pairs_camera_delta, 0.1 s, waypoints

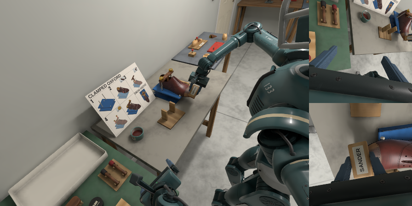R 256 -78 1057, -11 65 75, -88 -42 24, 43. L 8 248 560, -11 4 99, 71 -70 11, 110. Base. Camera 1634, -9 -74 -66

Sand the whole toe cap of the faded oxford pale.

R: position x=-5 y=+1 z=+0 rotation rx=-1.6 ry=+2.7 rz=-0.6 grip=-10 | L: position x=+0 y=+0 z=+0 | base forward=+0 left=+0 turn_left=+0.0
